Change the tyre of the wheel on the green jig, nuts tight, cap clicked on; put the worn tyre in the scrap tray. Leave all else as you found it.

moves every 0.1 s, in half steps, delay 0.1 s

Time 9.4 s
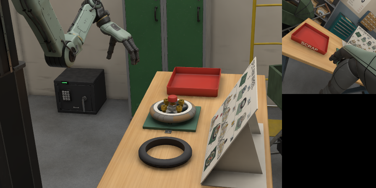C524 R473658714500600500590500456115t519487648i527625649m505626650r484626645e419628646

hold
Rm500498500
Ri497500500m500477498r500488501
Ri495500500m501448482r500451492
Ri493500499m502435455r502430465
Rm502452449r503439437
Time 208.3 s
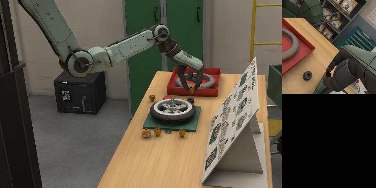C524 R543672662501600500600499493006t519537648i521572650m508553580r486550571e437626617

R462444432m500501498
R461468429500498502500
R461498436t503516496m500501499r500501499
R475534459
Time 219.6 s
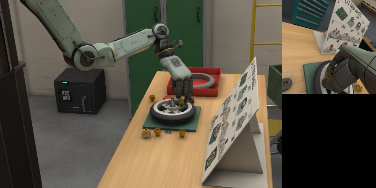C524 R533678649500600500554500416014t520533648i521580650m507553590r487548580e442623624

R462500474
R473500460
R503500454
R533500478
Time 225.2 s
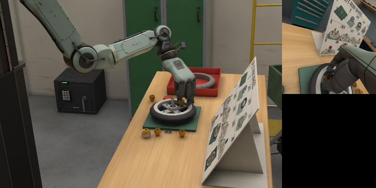C524 R535679645500600500554500416016t518531649i521580650m507553590r487548580e442623622

R452498487
R473500462
R504502456
R534500480
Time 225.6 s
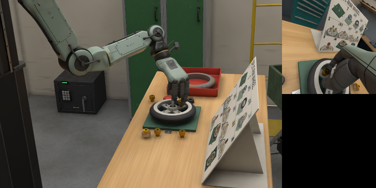C524 R529679644500600500554500416015t520533649i520581650m507553590r487548580e437626620

R548500513
R534500527
R507500526
R484502511
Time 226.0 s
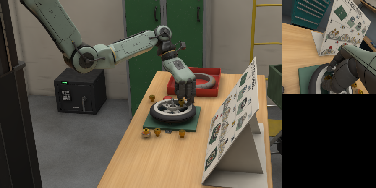C524 R536679645500600500554500416016t519531649i521580650m507553590r487548580e443623622

R475500493500498500500
R480502490500472500500
R493502495500440500500
R500500498500426500500
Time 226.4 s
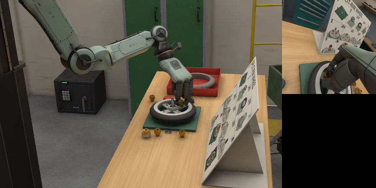C524 R532679645500600500561500421014t520533649i521579650m507553590r487548580e438625620

R500500500500426500500
R500500500502430498500
R500498500502440498500
R500498500500466498500
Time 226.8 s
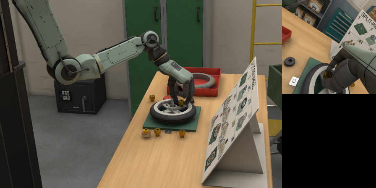C524 R532679645499600499593500464013t520533649i521579650m507553590r487548580e427630611

Ri500501500
hold
hold
Rt500503500i500498500
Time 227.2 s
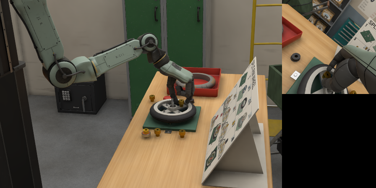C524 R532679645500600499598500479014t520533649i521579650m507553590r487548580e425631609

Rt500506500i500496500
Ri500495500
Rt499501500i500495500
Ri500498500
